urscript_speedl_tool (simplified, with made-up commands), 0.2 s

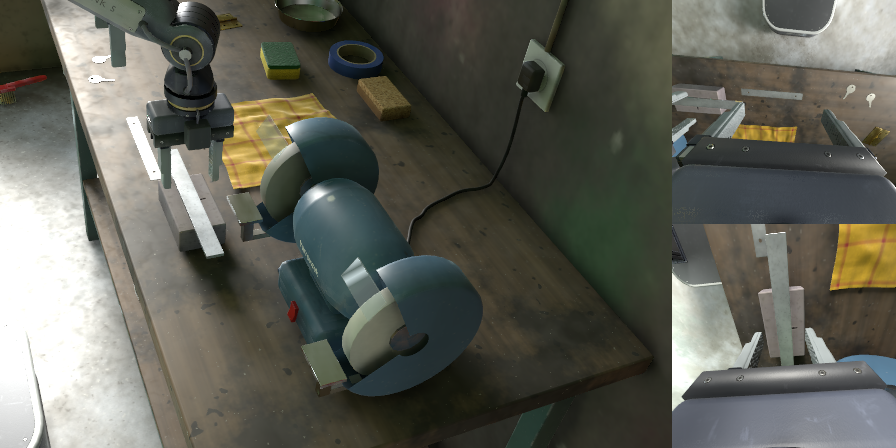R -122 708 884, 0 100 0, 92 0 40, 59. L -270 604 1067, 0 100 0, -40 0 91, 110. Camera 1695, 9 66 75, 99 -13 0

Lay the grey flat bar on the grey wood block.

right: speedl(in_tool([0.000, 0.000, -0.191, 0.00, 0.00, 0.00]), a=5)
right: rq_move(117)
left: speedl(in_tool([0.000, 0.000, 0.000, 0.00, 0.00, 0.00]), a=5)
left: rq_move(0)
